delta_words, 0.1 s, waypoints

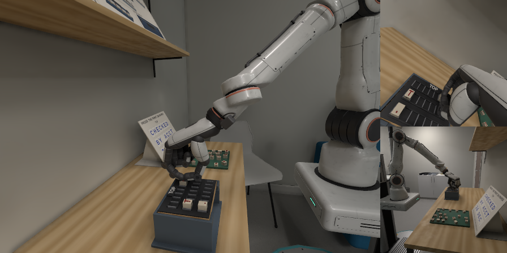R -28 278 487, -7 100 0, -95 -7 29, 0, tips 24 57 153, 27 73 155, 10 62 94, -14 58 83, -30 58 75. Base. Camera 379, -1 24 97, 100 3 0

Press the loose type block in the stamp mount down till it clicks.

R right 1 up 6 away 3 tipaway 0 open 1t501506499i501495499m500501496r499502497l500501497 B501501500
